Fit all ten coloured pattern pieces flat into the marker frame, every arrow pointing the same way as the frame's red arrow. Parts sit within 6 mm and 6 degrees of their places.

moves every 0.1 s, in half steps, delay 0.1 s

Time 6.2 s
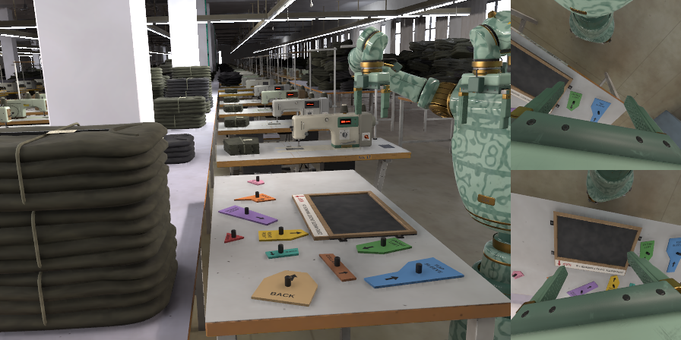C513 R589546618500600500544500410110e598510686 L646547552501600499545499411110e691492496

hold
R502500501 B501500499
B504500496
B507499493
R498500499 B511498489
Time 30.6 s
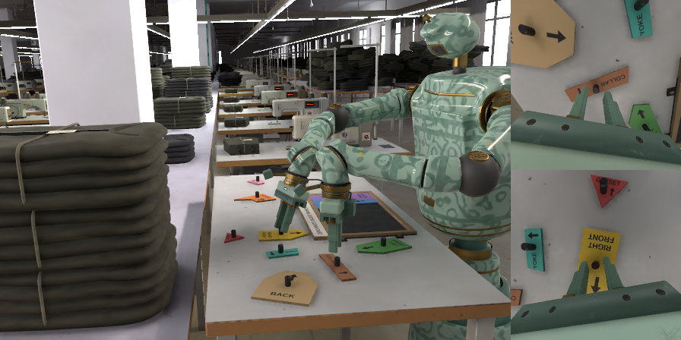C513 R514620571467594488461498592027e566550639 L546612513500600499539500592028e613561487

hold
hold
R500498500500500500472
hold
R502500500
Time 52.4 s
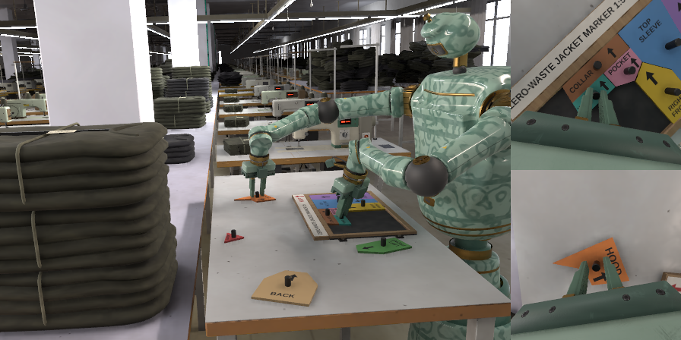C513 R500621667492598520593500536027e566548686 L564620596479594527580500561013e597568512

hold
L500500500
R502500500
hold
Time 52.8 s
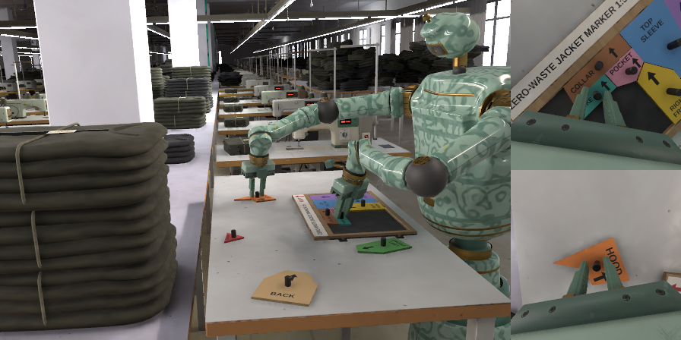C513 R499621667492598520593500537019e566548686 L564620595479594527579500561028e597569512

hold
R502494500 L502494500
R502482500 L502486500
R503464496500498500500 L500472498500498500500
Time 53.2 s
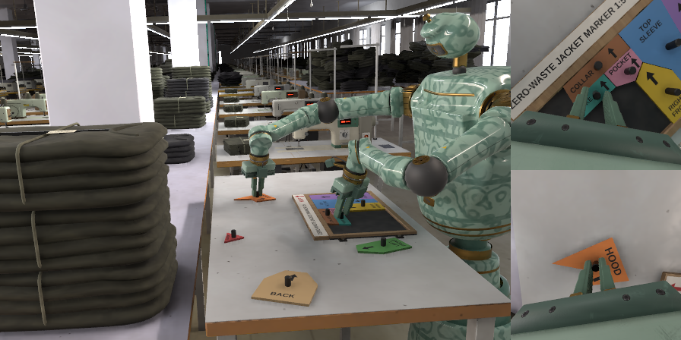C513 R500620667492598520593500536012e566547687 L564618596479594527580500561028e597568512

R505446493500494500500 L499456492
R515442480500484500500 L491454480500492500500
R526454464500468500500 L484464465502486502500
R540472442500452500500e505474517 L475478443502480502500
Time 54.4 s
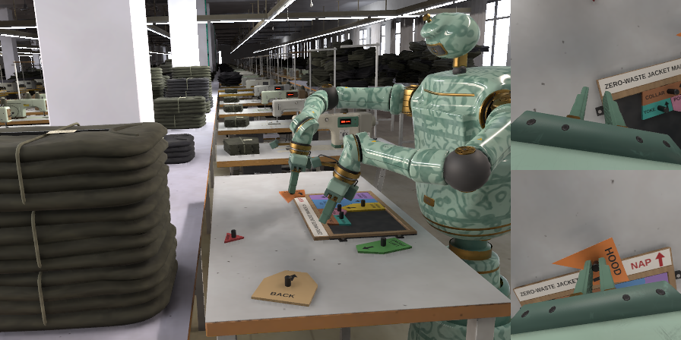C513 R529607622479598498492500600012e567536689 L544609552463592514536500593028e609559490

R577500393500414500500 L456500399499464504500
R577498393498414500500 L454500399499464504500
R576498395498414498500 L456498399499464506500
R574500397498416500500 L458498398499462506500
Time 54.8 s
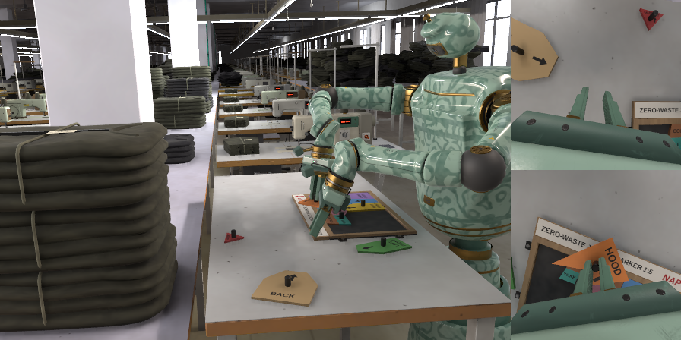C513 R548607595487598486426500567012e563536672 L533609527457590502505500600028e615558484

R571500402498422500500 L458500396499462504500
R562504419500434500500 L458500402499464504500
R549510437500446500500 L457502404499464506500
R534520457498464498500 L464506413497468506500
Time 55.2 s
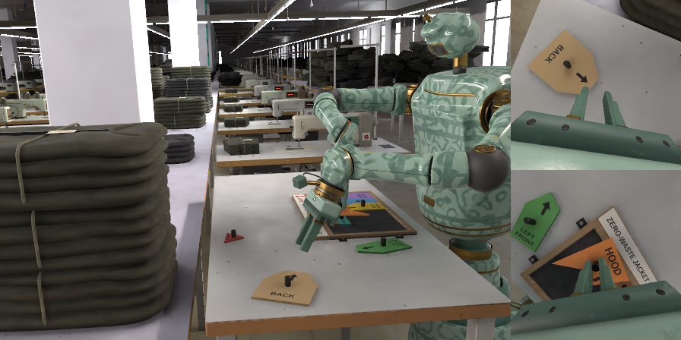C513 R560608578495598482403500525012e562536659 L524609507456589491480500598028e615558484

R518530477498480500500 L471510428497474504500
R508532491 L476510447499480504500
R502522498500498500500 L485506469500488502500
R500512500 L492502485498494502500
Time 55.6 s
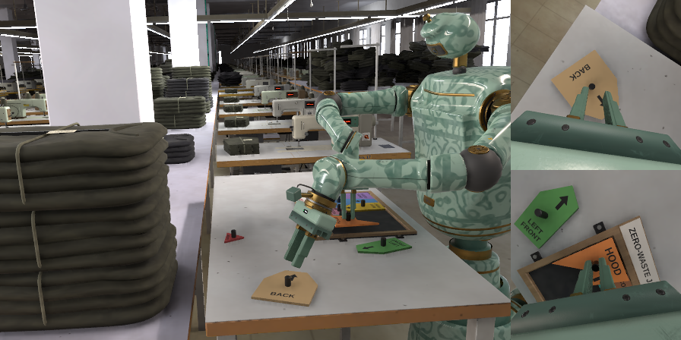C513 R563615574498598481401500512012e562540653 L518611492456588482462500593028e613558486

L499500496
R502500500
hold
hold
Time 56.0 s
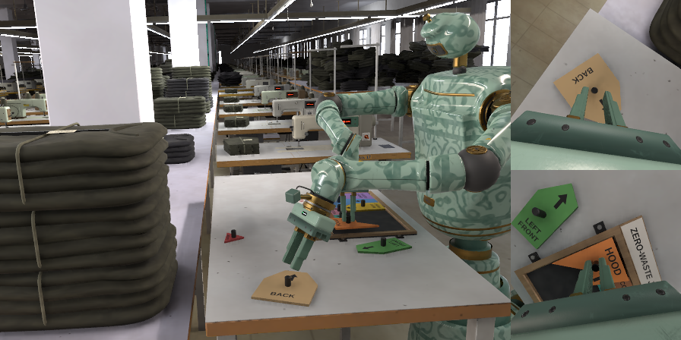C513 R563616573498598481401500512012e563541653 L518612491456588481461501592028e612559486

hold
hold
L500498502
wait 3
R498504502 L502500500
R496508501 L500504500
R496510501498502502500 L498510498
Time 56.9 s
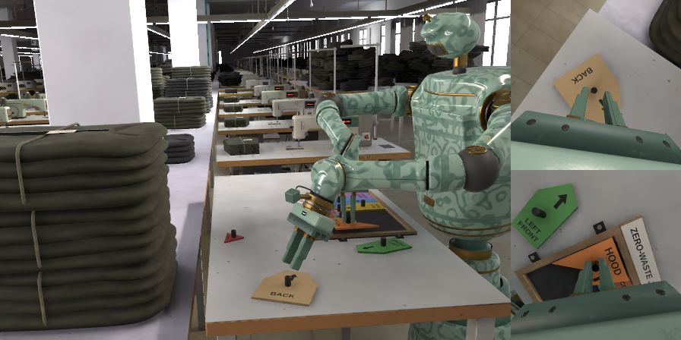C513 R563617574498598481401500512012e563542653 L518612491456588481461501592028e612559486

R496510501 L498516498500498498500
R498510502 L498520498498498498500
R500510500 L497524495
R502508498 L497522495
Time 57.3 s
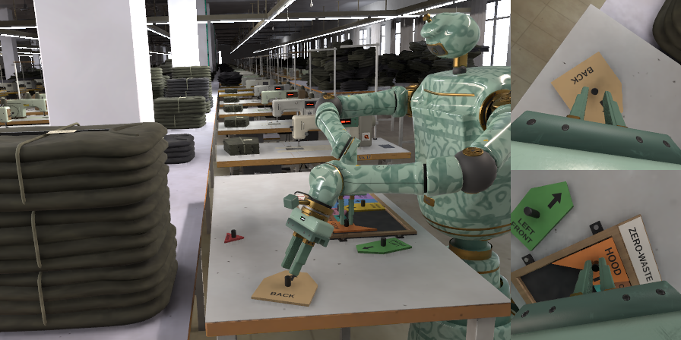C513 R562619574497598480401500513012e563543653 L517615490457588480460501592028e611560488

R500504498 L498518500
R500502500 L498510500
R500502500 L498506500
hold
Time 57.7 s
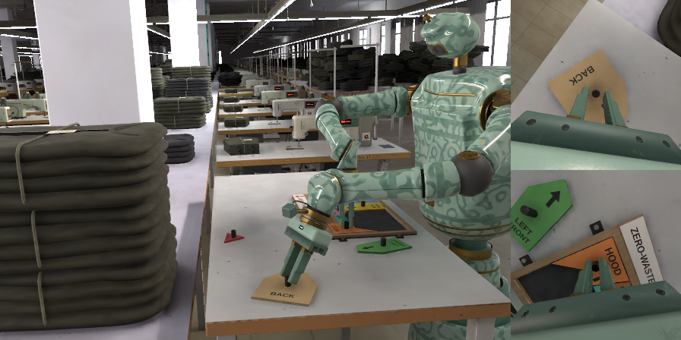C513 R562620574497598480401500512012e563544653 L516620490457588480460502592028e610562489

hold
hold
R500500500500500502515 L502498498500500500472
hold
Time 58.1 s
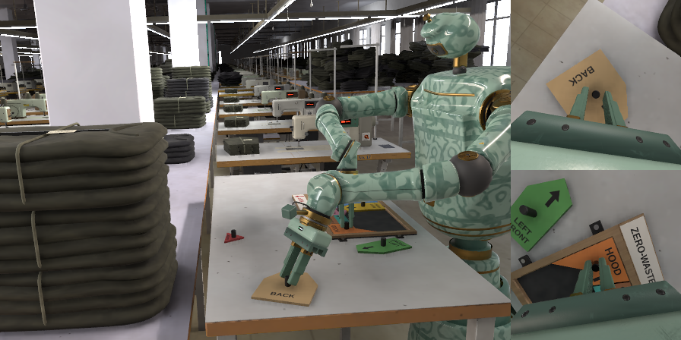C513 R562620574497598480401500512015e563544653 L516620490457588480460502592027e610562490

hold
hold
R502494500 L500492502
R502484500 L500482502
R497470504 L504464503
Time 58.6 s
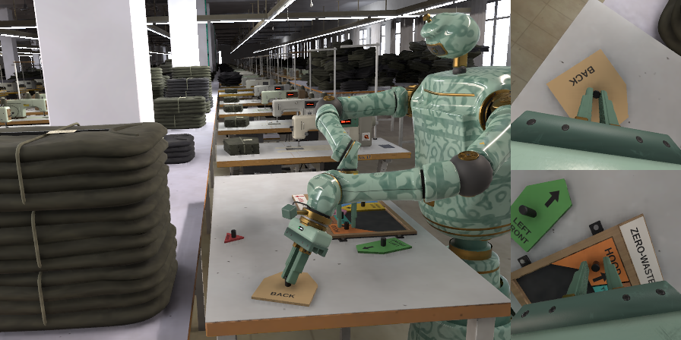C513 R562620573497598480401499512027e563544653 L516620490457588480460502592013e610562489

R493454507 L507446505500496500500
R477450516502500498500 L517442519500488500500
R455458529 L530454537500476500500
R430470543502500500500 L545474556500464498500
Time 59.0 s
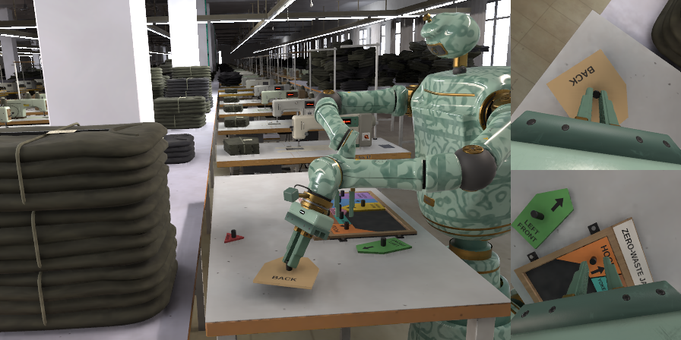C513 R559612575497598481401499512027e562538655 L518610491458588478456502590013e611558487

R407482558504500499500 L561488575502452498500
R392486567506500499500 L572498589502444498500
R387488570506500499500 L581502597500438498500
R394490566506500501500 L585500601500436498500e457478539
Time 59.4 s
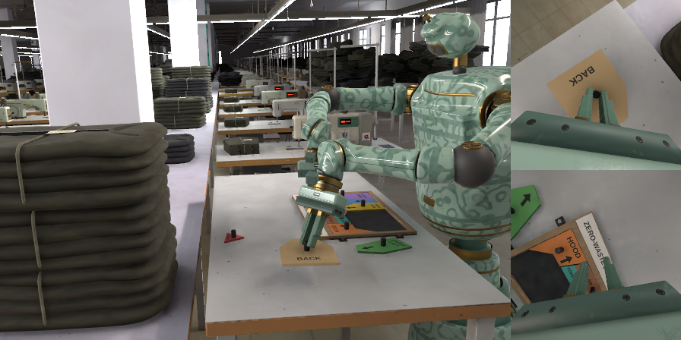C513 R540607587498599484401500512027e562535663 L530606507467588466428500570013e610556488

R410490556504500501500 L586500603500434498500e449464548
R435492540504500501500 L586500604500434498500e444454558
R459496526 L586500605500434498500e444444566
R480498513 L586500604501434496500
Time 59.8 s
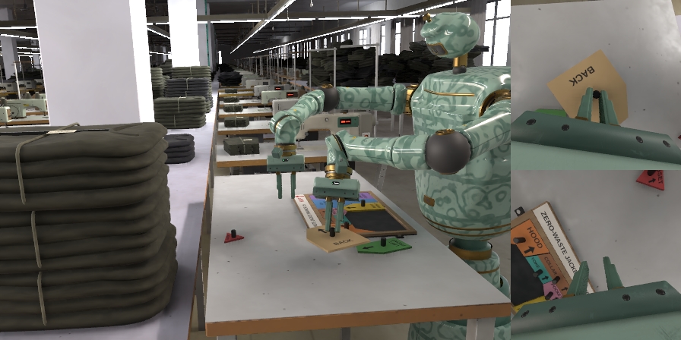C513 R520605600499599487401501512027e562535664 L549606529486588454404499528013e600550498

R493498505 L588498606501434496500
L591500608500434498500
L590500608500434498500
L586498605500436498500
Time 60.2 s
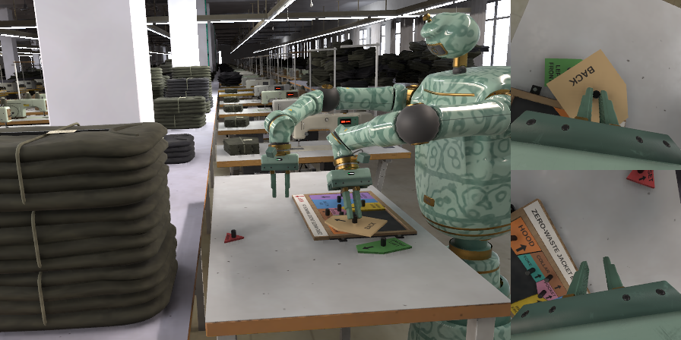C513 R517605602499599488401500512027e562535663 L570606555513588454404499473013e588535519

L579498600500440498500e483484566
L568504588500448498500
L555512570502458498500
L539520549502470498500
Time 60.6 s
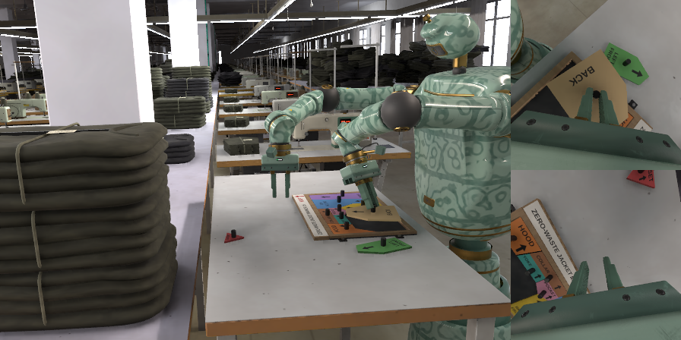C513 R517605602499599488401500512027e562535663 L584606573529587461421499439013e586533530

L522530528502484498500
L510532514500492500500
L503524505
L502514500
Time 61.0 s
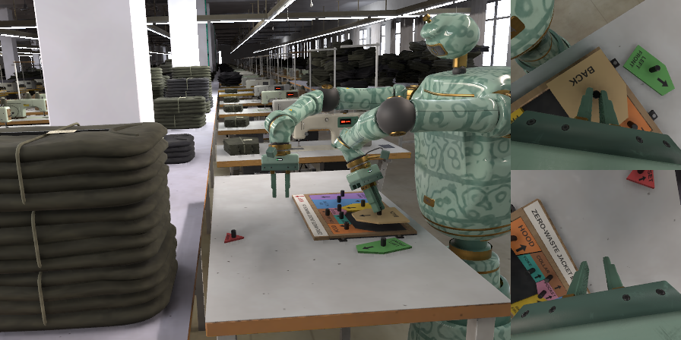C513 R517605602499599488401500513027e562535663 L589612580535587466431500428013e585537534

hold
hold
hold
L500502502
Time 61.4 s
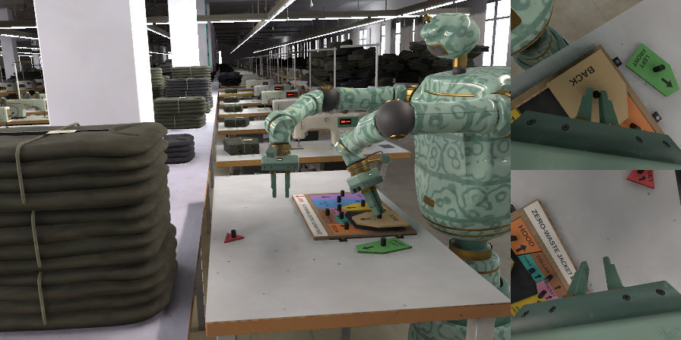C513 R517605602499599488401500513027e562535663 L589614580535587466431500428013e585538534

L499508504
L499510504
L500510502
L500510500
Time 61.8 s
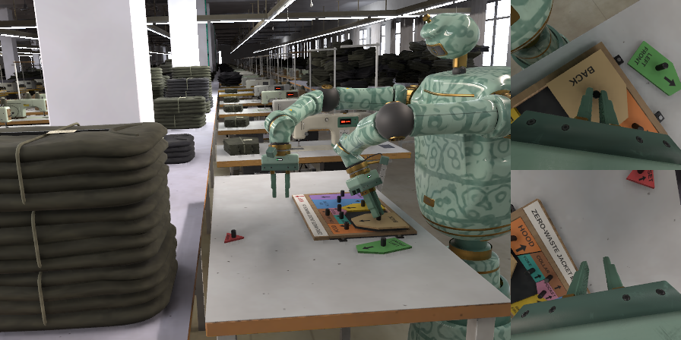C513 R517605602499599488401500513027e562535663 L589616581535587466431500428013e585540535

L502510500
L502508500
L500506500
L500504500
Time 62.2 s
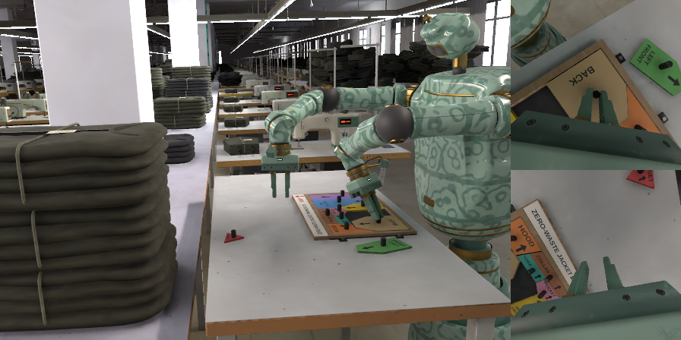C513 R517605602499599488401500513027e562535663 L589618581535587466431500428013e585541535

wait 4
L502500498
hold
L502500498
hold
hold
L502500498500500498515
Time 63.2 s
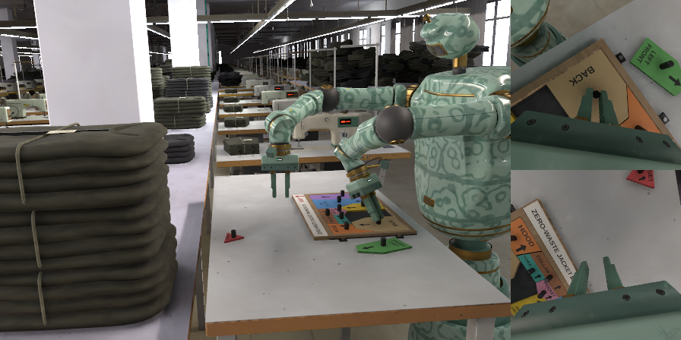C513 R517605602499599488401500513027e562535663 L589619580535587466431500428013e585541535

hold
L502500500500500500500
hold
L500492500
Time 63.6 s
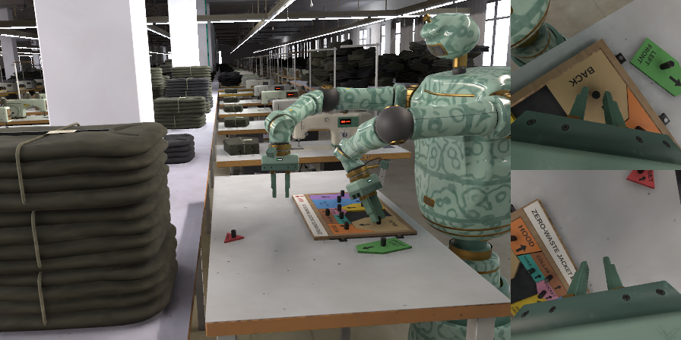C513 R517605602499599488401500512027e562535663 L589619580535587466431500428028e585542535

L500482500
L502468500
L502450500
L502446500
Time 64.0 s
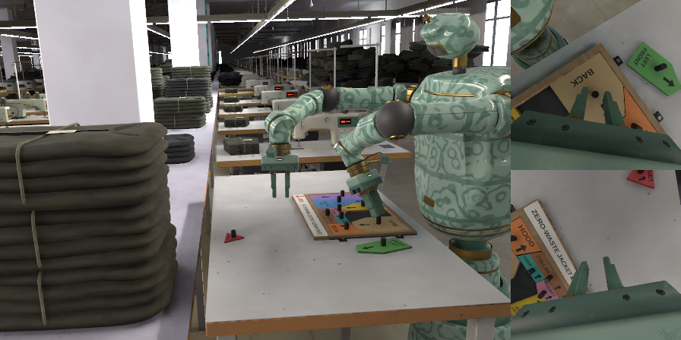C513 R517605602499599488401500512027e562535663 L589614580535587466431500428028e585538534

L500458498
L500476498e503488494
hold
hold
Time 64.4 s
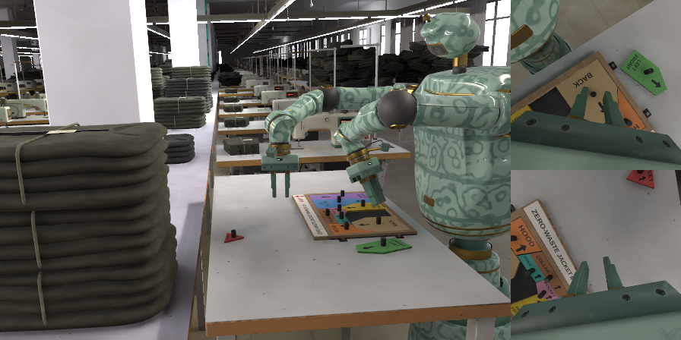C513 R517604602499599488401500513027e562535663 L589606580535587467431500428028e585532533

hold
hold
B500501497
B499506488
B497513475
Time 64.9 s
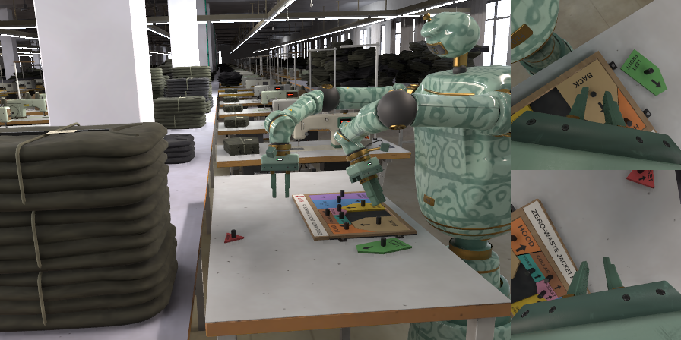C513 R517605602499599488401500513027e562535663 L589606580535587466431500428028e585532533

B496519462
B495524451
B494529442
B494533435
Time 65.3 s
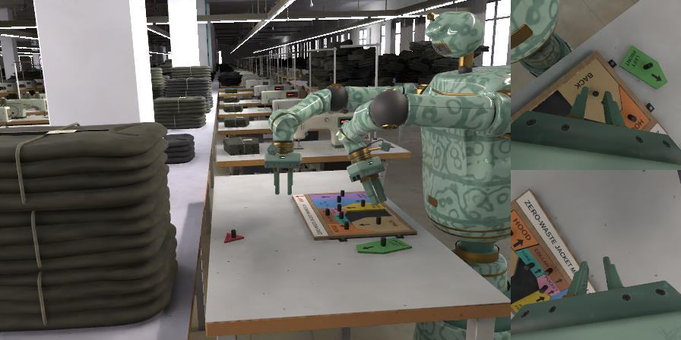C513 R521604611497599488403500524027e572535667 L590606582531587463423500436028e581532536

B494536429
B494537427
B493537427
B493535429
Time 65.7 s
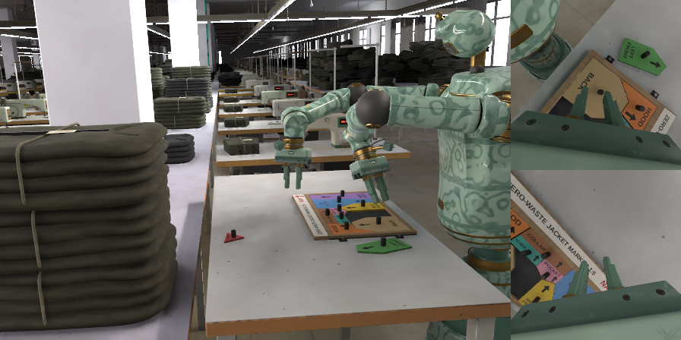C513 R530604628495599489410500544027e592535672 L591606584523587457411500454028e573532541

B494533433
B495530441
B495525450
B496519460
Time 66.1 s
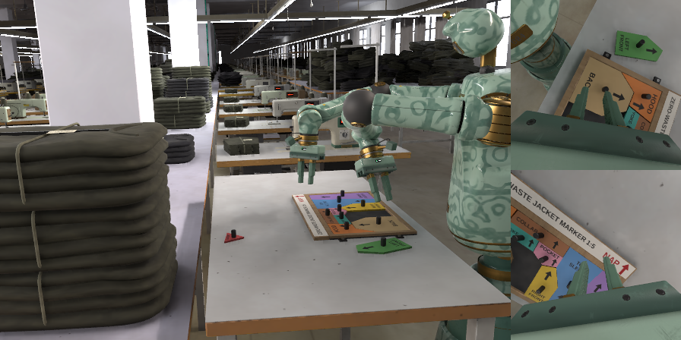C513 R544605643492599490422500563027e616535671 L593606587512587453403500475028e565532549

B497514472
B499508485
hold
hold
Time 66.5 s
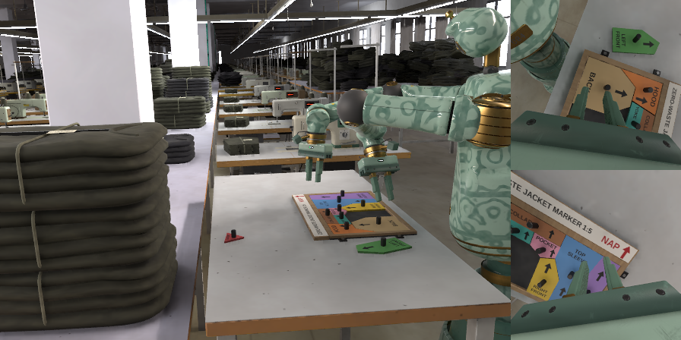C513 R549604647492599491427500568027e621535670 L594606587509587452402500482028e564532552

hold
hold
hold
hold
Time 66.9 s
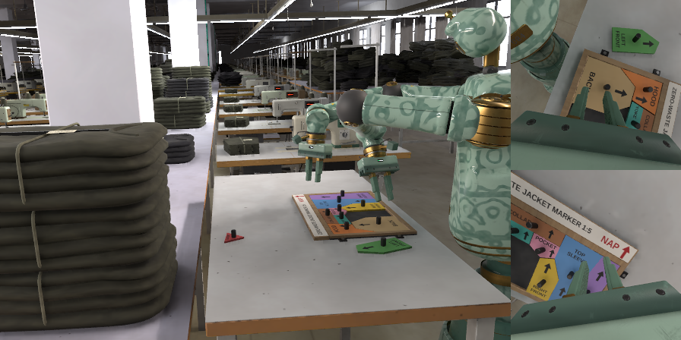C513 R548604647492599491427500568027e621535670 L594606587509587452402500482028e564532552

hold
L490498494500506500500
L473498487503514501500
L450498476505528502500
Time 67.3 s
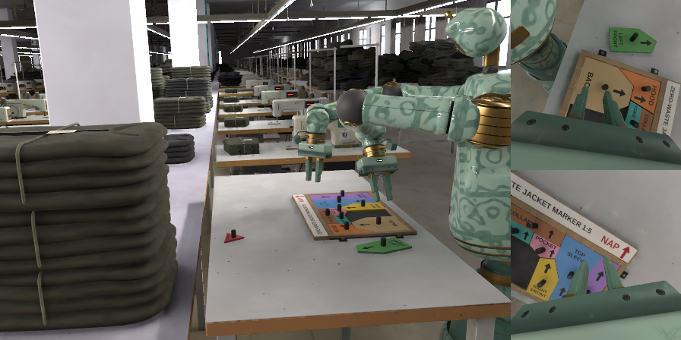C513 R548605647492599491427500568027e621535670 L592606587507587452401500485028e563532551

R501498497 L427498465505540502500
R504500489500498500500 L402498455506554499500
R508500476498496501500 L382496447508566498500
R515500454497492504500 L373496442509570500500e470538381
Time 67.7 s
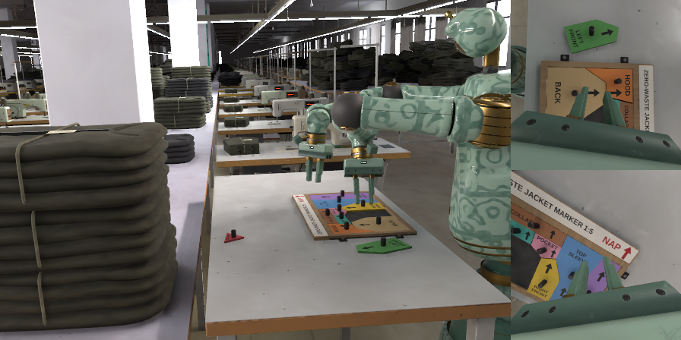C513 R549605645492599491426500567027e621535670 L574606578492590457402501520028e558533540

R525502434494490505500 L370496442511572499500
R532502412492486506500 L369496442510574497500
R537504395492482506500 L369496442507574496500
R541504384490480507500 L373496442505574497500
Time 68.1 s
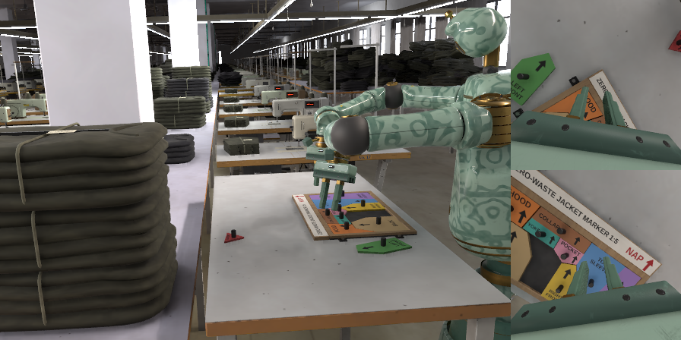C513 R554605629488598485420500560027e622535672 L546605566476593473427501569028e554543512

R543504380487480506500 L380496443504570496500
R544504382487482506500 L397496451504560496500
R543504380487480506500 L418496460504548498500
R542504383489480505500 L445496476502532499500
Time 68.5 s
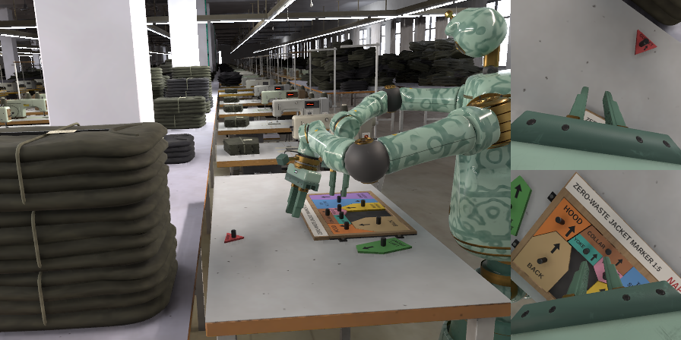C513 R563607602486596475412499548027e619538668 L521604554471595490468501595028e558554492

R542502383488480504500 L467498487502520499500
R544502382487480504500 L486498494
R543504380487480504500 L496498497501502502500
R542508383487480504500
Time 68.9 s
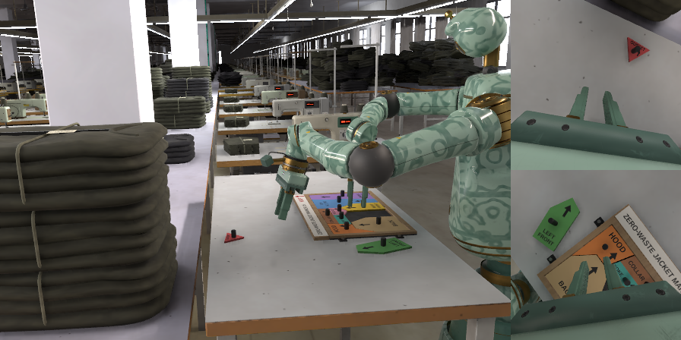C513 R573608572488592464405500532027e612543655 L515604551471596494481500598028e560555489

R540510391488482504500
R534514407490486503500
R528516426490488503500
R520514450492492502500
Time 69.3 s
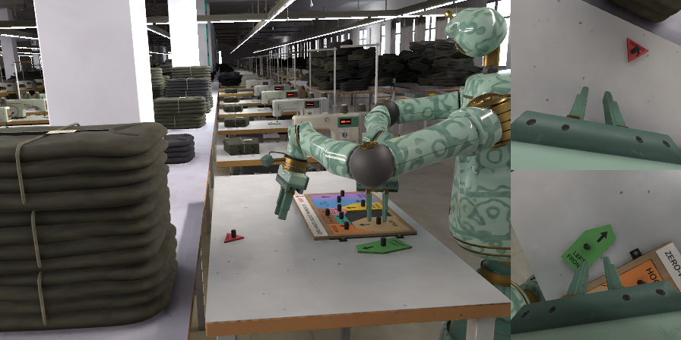C513 R580611553490589456402500521027e609547645 L515604551471595494481500598028e560555489

R513508471496494500500
R505502487
hold
hold
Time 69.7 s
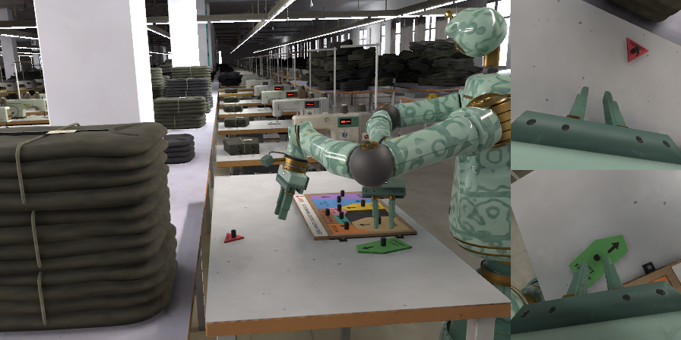C513 R582612547492588454401500517027e608551640 L515604552471595494481500598028e560555489

R501500502
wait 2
R499506498
R497516495
R496528488501502502500
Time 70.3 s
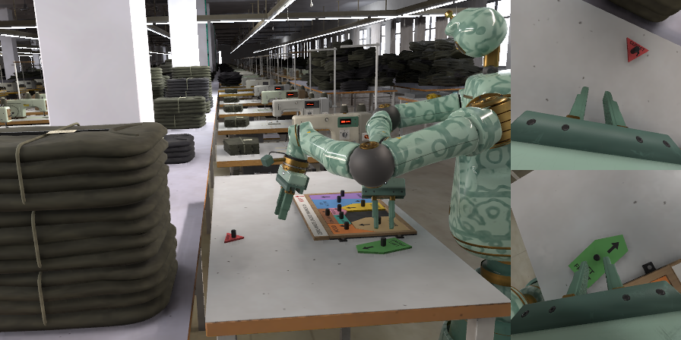C513 R582613547492588453402500517027e608551640 L515604552471595494481500598028e560555489

R496536484
R497530486
R498520492
R498508496
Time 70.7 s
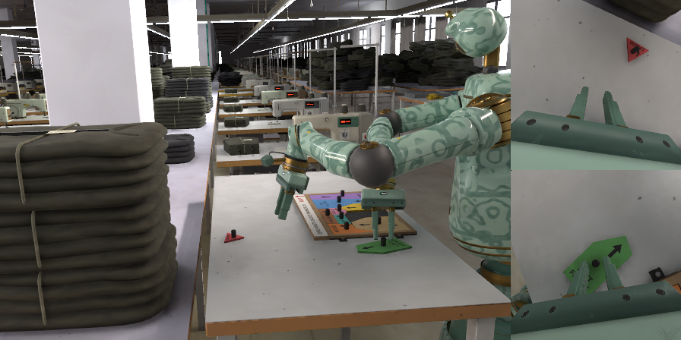C513 R581620544491588454402499518027e608555636 L515604551471595494481500598028e560555489

hold
R502498499
hold
R500500500500500500472
L499500503
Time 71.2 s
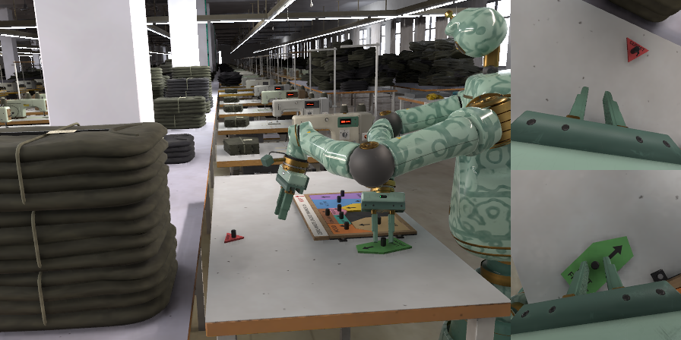C513 R581621544491588454402499518027e608556635 L515604552471595494481500598028e560555489

R502498499 L497500504500502500500
R503488501 L491502504499506503500
R501474502 L485502505500508504500
R503456505 L481502507498508505500
